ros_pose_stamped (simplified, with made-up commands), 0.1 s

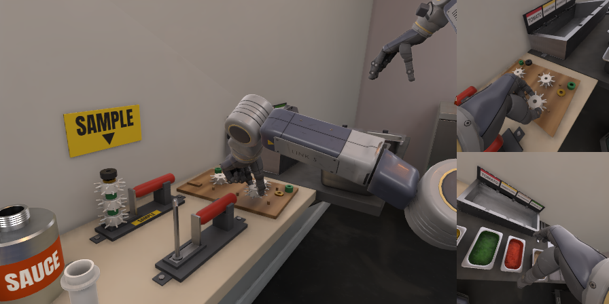R 485 -93 1098, 0 0 -100, 100 0 0, 96, tips 15 -12 123, 21 106 124, 4 106 125, -13 107 122, -28 104 102. L 513 433 852, -7 -37 -93, -98 19 0, 16, tips 15 -26 124, 15 -70 125, 6 -43 71, -10 -40 63, -21 -40 56. Base. Camera 60 867 1133, 75 -58 -30, -61 -79 2
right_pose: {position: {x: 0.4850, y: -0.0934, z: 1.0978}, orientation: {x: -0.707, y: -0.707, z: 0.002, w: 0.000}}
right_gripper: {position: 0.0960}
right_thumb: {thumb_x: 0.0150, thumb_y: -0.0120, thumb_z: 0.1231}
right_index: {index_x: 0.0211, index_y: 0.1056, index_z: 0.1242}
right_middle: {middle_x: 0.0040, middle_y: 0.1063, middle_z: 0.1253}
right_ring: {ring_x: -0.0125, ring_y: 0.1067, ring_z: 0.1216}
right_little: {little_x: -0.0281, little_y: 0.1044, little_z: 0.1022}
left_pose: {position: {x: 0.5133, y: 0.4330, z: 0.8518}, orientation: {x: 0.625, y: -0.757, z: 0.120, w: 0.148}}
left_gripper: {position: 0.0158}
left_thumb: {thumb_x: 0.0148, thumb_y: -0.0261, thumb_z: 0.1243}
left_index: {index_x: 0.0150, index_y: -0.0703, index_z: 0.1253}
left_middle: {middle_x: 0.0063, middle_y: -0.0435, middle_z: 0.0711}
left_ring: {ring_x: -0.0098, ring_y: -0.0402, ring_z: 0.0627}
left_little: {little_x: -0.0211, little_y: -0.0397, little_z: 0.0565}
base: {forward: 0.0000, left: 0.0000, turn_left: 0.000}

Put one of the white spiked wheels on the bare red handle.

right_pose: {position: {x: 0.4846, y: -0.0935, z: 1.0981}, orientation: {x: -0.707, y: -0.707, z: 0.001, w: 0.000}}
right_thumb: {thumb_x: 0.0149, thumb_y: -0.0120, thumb_z: 0.1231}
left_pose: {position: {x: 0.5081, y: 0.4481, z: 0.8947}, orientation: {x: 0.645, y: -0.740, z: 0.124, w: 0.145}}
left_gripper: {position: 0.0010}
left_thumb: {thumb_x: 0.0152, thumb_y: -0.0304, thumb_z: 0.1235}
left_index: {index_x: 0.0154, index_y: -0.0654, index_z: 0.1245}
left_middle: {middle_x: 0.0063, middle_y: -0.0435, middle_z: 0.0681}
left_ring: {ring_x: -0.0098, ring_y: -0.0402, ring_z: 0.0603}
left_little: {little_x: -0.0211, little_y: -0.0396, little_z: 0.0549}
base: {forward: -0.0001, left: 0.0002, turn_left: 0.000}
